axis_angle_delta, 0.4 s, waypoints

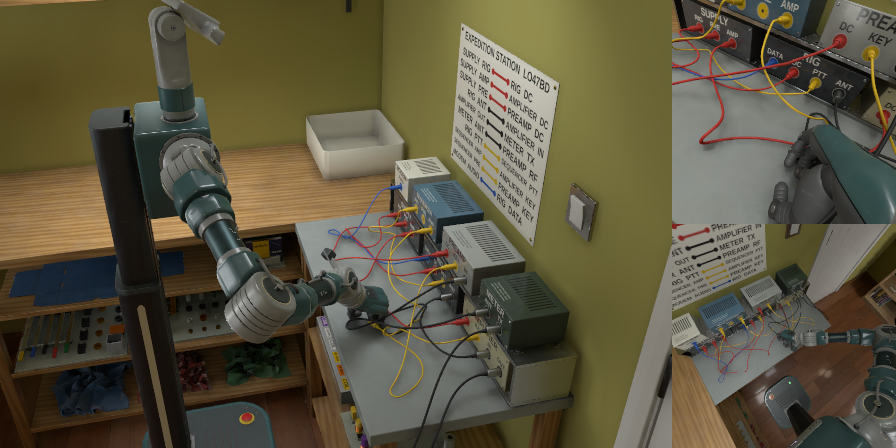R 431 -162 3, -6 35 -94, 99 15 0, 10, tips 17 29 107, 17 65 108, 6 43 74, -10 40 66, -21 39 60. Base. Camera 72 -1411 1031, 19 84 -51, 97 -23 -1

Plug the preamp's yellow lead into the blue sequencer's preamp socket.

position: 0.0 0.1 -0.9; rotation: -0.48 -0.51 -0.71 0.1; gripper: 1.0; thumb: 0.0 -0.1 0.0; index: 0.0 0.0 0.0; middle: 0.0 0.0 0.0; ring: 0.0 0.0 0.0; little: 0.0 0.0 0.0
base: 0.0 0.0 0.0
